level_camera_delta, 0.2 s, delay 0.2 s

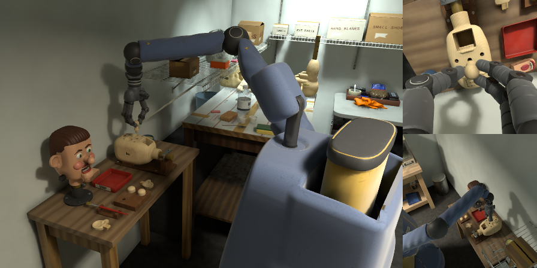R -291 584 1443, 0 100 0, -65 0 -76, 16, tips 0 -20 175, 15 19 177, -15 18 177. Base. Camera 813, 1 41 91, 100 -3 0

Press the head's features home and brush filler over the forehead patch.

R500531505500500502485t500532483i500474488m500475489 B500500500
